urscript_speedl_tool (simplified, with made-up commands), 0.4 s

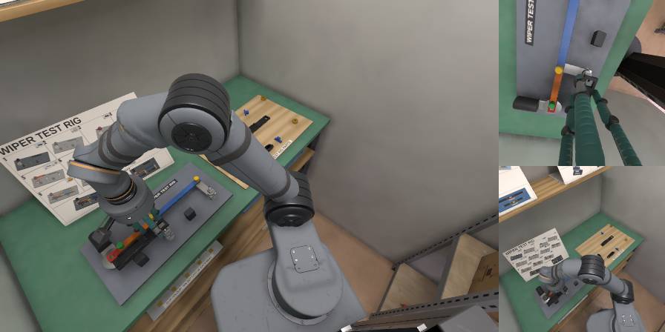R -278 621 253, 1 100 0, 94 -1 35, 43. Camera 732, 0 79 61, 100 0 0

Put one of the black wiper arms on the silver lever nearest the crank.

speedl(in_tool([0.005, 0.002, 0.061, 0.09, -0.31, 0.02]), a=5)
rq_move(187)
